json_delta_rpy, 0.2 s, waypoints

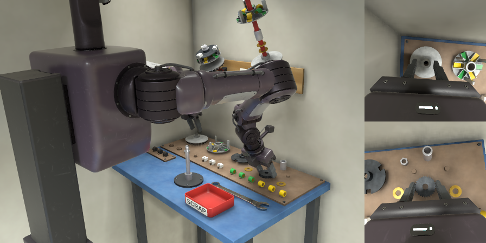R 629 -145 873, 49 -6 -87, -12 -99 0, 54. L 724 293 924, 34 -4 -94, -12 -99 0, 44. Base. Camera -411 -786 1472, 66 68 -31, 70 -71 -5

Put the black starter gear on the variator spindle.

{"right": {"position": {"x": -5.8, "y": 6.1, "z": 24.3}, "rotation": {"roll": -0.1, "pitch": 0.1, "yaw": 0.0}, "grip": 0.40}, "left": {"position": {"x": 1.6, "y": -0.8, "z": -0.4}}, "base": {"forward": -0.1, "left": -0.1, "turn_left": 0.0}}
